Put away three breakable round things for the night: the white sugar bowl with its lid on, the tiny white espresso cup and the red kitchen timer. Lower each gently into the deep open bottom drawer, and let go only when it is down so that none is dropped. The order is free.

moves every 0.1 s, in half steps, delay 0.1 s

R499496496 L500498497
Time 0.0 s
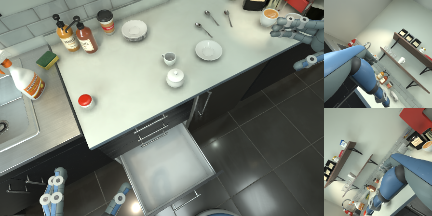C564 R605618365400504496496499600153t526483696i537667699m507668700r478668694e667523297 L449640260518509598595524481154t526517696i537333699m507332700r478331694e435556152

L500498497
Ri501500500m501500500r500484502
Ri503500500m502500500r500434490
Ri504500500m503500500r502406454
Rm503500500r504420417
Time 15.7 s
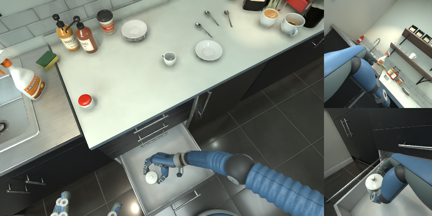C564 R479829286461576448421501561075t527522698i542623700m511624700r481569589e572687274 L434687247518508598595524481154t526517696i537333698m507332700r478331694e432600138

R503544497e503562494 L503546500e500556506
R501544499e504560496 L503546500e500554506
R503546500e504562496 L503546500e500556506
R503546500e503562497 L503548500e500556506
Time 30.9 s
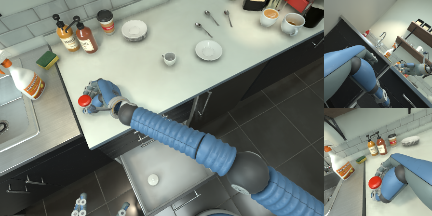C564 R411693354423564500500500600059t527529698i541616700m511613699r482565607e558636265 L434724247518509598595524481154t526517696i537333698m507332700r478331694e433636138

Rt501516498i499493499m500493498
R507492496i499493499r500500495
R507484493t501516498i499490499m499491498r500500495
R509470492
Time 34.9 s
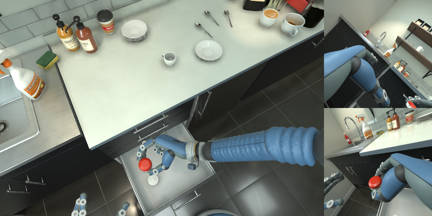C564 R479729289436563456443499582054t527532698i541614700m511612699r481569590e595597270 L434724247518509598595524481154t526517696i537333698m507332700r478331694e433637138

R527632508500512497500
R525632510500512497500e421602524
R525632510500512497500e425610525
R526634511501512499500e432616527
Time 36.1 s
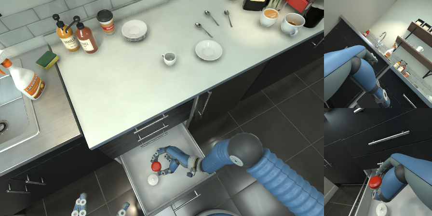C564 R488801298430564468458500591054t527532698i541614700m511612699r481569590e568655285 L434724247517509598595524481154t526517696i537333698m507332700r478331694e433636138

R488622546e498634507 Le500508503
R482620549501506499500
R479616554
R475616558
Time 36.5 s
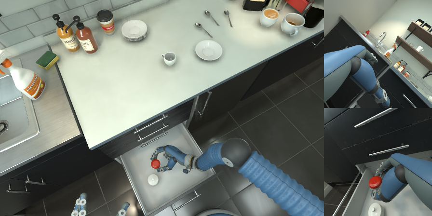C564 R485824306429563468459501591054t527532698i541614700m511612699r481569590e569679288 L434724247518509598595524481154t526517696i537333698m507332700r478331694e433636137

R473614560
R475610556
R480604546
R486596532
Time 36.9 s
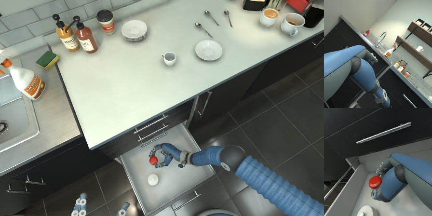C564 R480848316430563467459502591054t527532698i541614700m511612699r481569590e575710287 L434724247518509598595524481154t526517696i537333698m507332700r478331694e433636137

R492586521
R497570511
R498558507
R498542504
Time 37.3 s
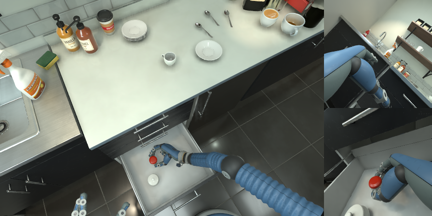C564 R479863319430563468459501591054t527532698i541614700m511612699r481569590e580729280 L434724247518509598595524481154t526517696i537333698m507332700r478331694e433636137

R498530504e517562460
R500514503
hold
hold
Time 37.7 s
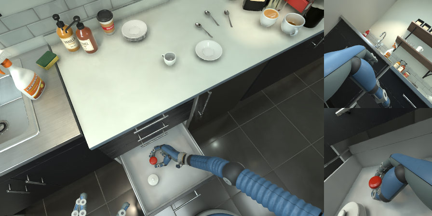C564 R479868319429564469460500592054t527532698i541614700m511612699r481569590e582736276 L434724247518509598595524481154t526517696i537333698m507332700r478331694e433637138

hold
R500494500501502499500
hold
hold
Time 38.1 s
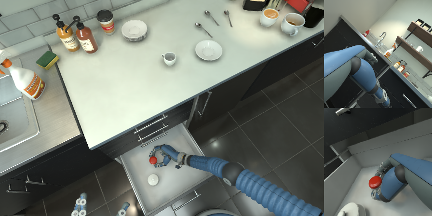C564 R479868319429565471462500592054t527532698i541614700m511612699r481569590e582736276 L434724247518509598595524481154t526517696i537333698m507332700r478331694e433637138

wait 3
R500492500
R499492501
hold
hold
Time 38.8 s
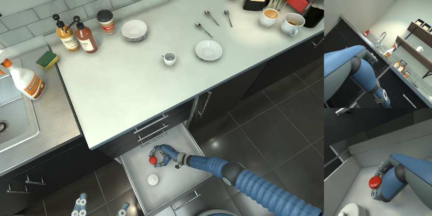C564 R478868320430565471462500592054t527532698i541614700m511612699r481569590e582735276 L434724247518509598595524481154t526517696i537333698m507332700r478331694e433637138

hold
R501494499500500503500
R501498499
R503504497
R503506497
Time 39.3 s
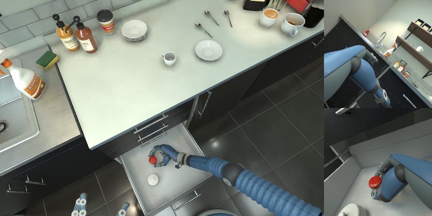C564 R478868319429564470461500592054t527532698i541614700m511612699r481569590e582736275 L434724247518509598595524481154t526517696i537333698m507332700r478331694e433637138

R501506499
R501506499
R501506499
R503506500
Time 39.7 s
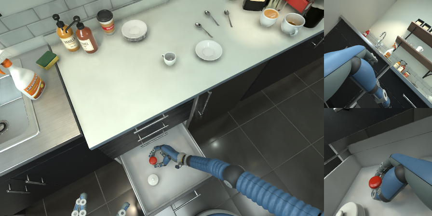C564 R478871319429564470461500592054t527532698i541614700m511612699r481569590e584740273 L434724247518509598595524481154t526517696i537333698m507332700r478331694e433637138

R504506499
R504508499
R503492497
R504492496t499517497m500493498
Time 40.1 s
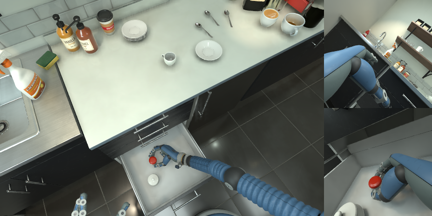C564 R478871320429564471461499592054t528532698i541614700m511612699r481569590e586744271 L434724247518509598595524481154t526517696i537333698m507332700r478331694e433637138

hold
hold
hold
hold
Rt500509499i500495499m500496499
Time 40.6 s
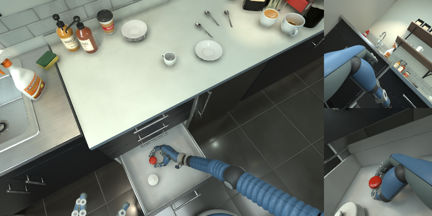C564 R478871320429564471462500592055t526532698i541614700m511612699r481569590e585742273 L434724247518509598595524481154t526517696i537333698m507332700r478331694e433637138

Rt500501500i500499500m500499500
Rt500499500i500501500m500501500
Rt500498500i500503500m500503500
Rt500497500i500504500m500504500
Rt500494500i500508500m500510500r500499503
Rt500493500i500509500m500511500r500498508
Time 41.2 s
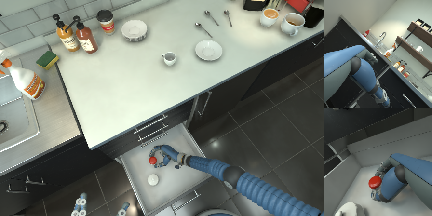C564 R478871320429564471462500592062t526529698i541618700m511616700r481569590e585742273 L434724247518509598595524481154t526517696i537333698m507332700r478331694e433637138

Rt500496500m500508500r500496510
Rr500497510
Rr500499508
Rr500500505
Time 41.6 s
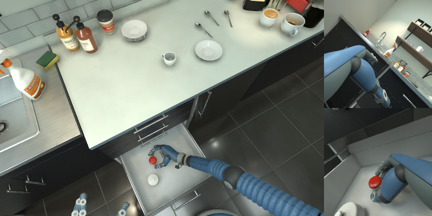C564 R478871320429564471462500592076t526524698i542626700m511625700r482564603e585742272 L434724247518509598595524481154t526517696i537333698m507332700r478331694e433637138

Rr500500503
hold
hold
R503480497t500498500i500503500m500503500
R503460497
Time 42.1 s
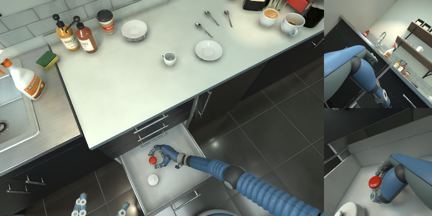C564 R478871320429564471462500592076t526524698i542626700m511625700r482564606e585742272 L434724247518509598595524481154t526517696i537333698m507332700r478331694e433637138

R504432496t500498500i500502500
R505412490
R511400476
R519396458
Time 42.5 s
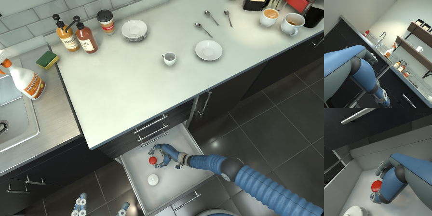C564 R480858319428564473464498593080t526522698i542628700m511628700r482564606e577721282 L434724247518508598595524481154t526517696i537333698m507332700r478331694e433637138

R528396439
R536396426
R539392421t500497500i500502500m500502500e468382510
R538386427496496501500e472382504
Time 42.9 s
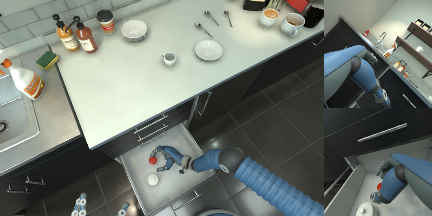C564 R486840308429565474464498593081t526521698i542628700m511629700r482564606e570697286 L434724247518508598595524481154t526517696i537333698m507332700r478331694e433637138

R532378438t500498500e481376503
R526372452497496500500
R520364463
R518364472
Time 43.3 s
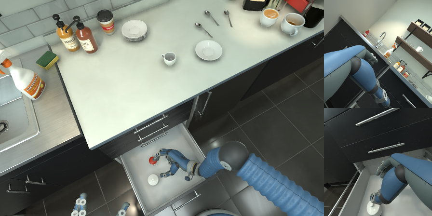C564 R491821299429566475465498594084t526520698i542630700m511630700r482564606e566680285 L434724247518508598595524481154t526517696i537333698m507332700r478331694e432637138

R514360479494496500500e510364493
R510358491497496500500
R507356496497498500500
R506354500499498499500
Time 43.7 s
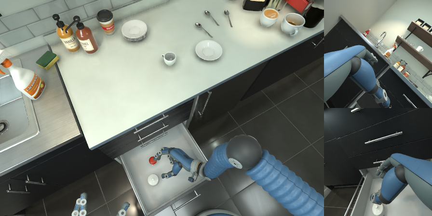C564 R494797296430567475465499594084t526520698i542630700m511630700r482564606e566655283 L434724247518509598595524481154t526517696i537333698m507332700r478331694e433637138

R504354502e534364474
R506356500499498499500
R506358500
R507358502500500500500
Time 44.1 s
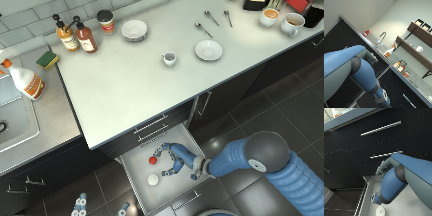C564 R495769297431568475466500594084t526520698i542630700m511630700r482564606e573624276 L434724247518508598595524481154t526517696i537333698m507332700r478331694e433637138

R507356502500500500500e558378454
R507354502500500500500e564382446
R507354502499500499500e570386443
R507356502500500497500
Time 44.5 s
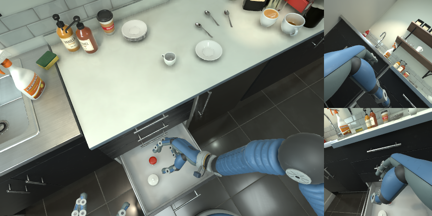C564 R495748297431569476467500594084t526520698i542630700m511630700r482564606e581607268 L434724247518508598595524481154t526517696i537333698m507332700r478331694e433637138

R507356502
R507356502501500499500
R508356503
R508356503501502499500
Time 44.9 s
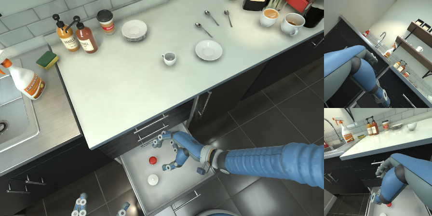C564 R497720298432570477468500595084t526520698i542630700m511630700r482564606e600583254 L434724247518508598595524481154t526517696i537333698m507332700r478331694e432637138

R510358507e594436446
R509358513501502499500
R513362529501504499500
R517368545501508499500
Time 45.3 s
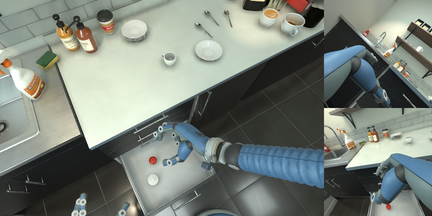C564 R498696300433572479470500595084t526520698i542630700m511630700r482564606e617572242 L434724247518508598595524481154t526517696i537333698m507332700r478331694e433637138

R521382565501512499500
R525400586501516499500
R527422603501518499500
R529442617501520499500
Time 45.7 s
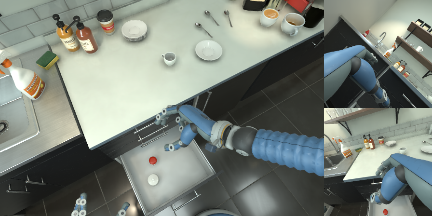C564 R502677314433573485479500598084t526520698i542630700m511630700r482564606e628569239 L434724247518509598595524481154t526517696i537333698m507332700r478331694e433637138

R530464624501522499500
R531480629501524499500
R530490630503524500500
R530496630503526500500
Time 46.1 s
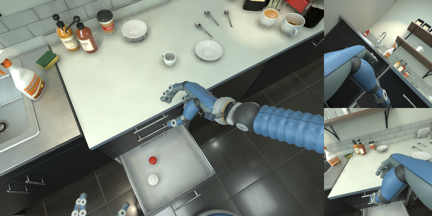C564 R506673334433574492490501599084t526520698i542630700m511630700r482564606e628570243 L434724247518509598595524481154t526517696i537333698m507332700r478331694e433637138

R530498630503526500500
R530498630503526497500
R530496630504526499500
R530496630504526499500
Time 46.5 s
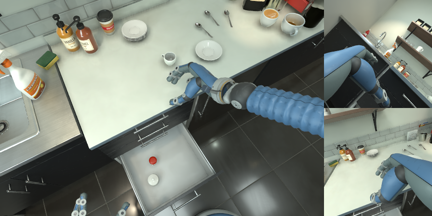C564 R512673361434575502506502600084t526520698i542630700m511630700r482564606e620575251 L434724247518509598595524481154t526517696i537333698m507332700r478331694e433637138

R530498630504526499500
R529498631503526497500
R527498630503526497500e433554554
R526498628504524499500e435558557
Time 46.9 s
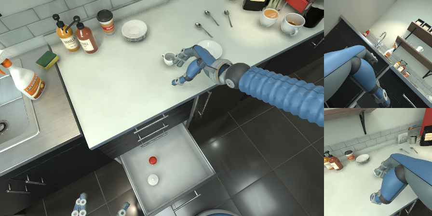C564 R517673385436576511520502598084t526520698i542630700m511630700r482564606e612581260 L434724247517509598595524481154t526517696i537333698m507332700r478331694e433637137

R526498617504524499500e438560554
R523498601504520499500e440558547
R518498581504518499500e447552537
R512498560506512500500e454544529
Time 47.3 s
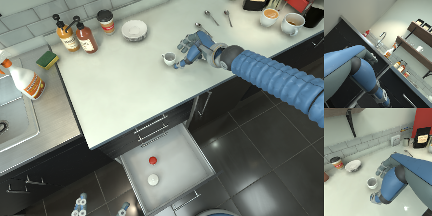C564 R521673405439577518531502595084t526520698i542630700m511630700r482564606e606589269 L434724247518509598595524481154t526517696i537333698m507332700r478331694e433637137

R507498537506510500500e464534520
R504498516504506502500e471524510
hold
hold
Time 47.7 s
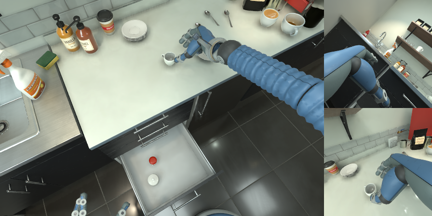C564 R522673410440577522535501594084t526520698i542630700m511630700r482564606e603592270 L434724247518509598595524481154t526517696i537333698m507332700r478331694e433637137

hold
hold
hold
R503498500
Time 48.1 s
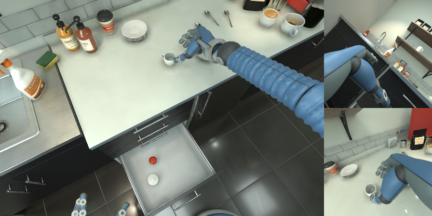C564 R522673410440577522535500594084t526520698i542630700m511630700r482564606e602592270 L434724247518509598595524481154t526517696i537333698m507332700r478331694e433637137

R503500500
hold
R504500499
hold
hold
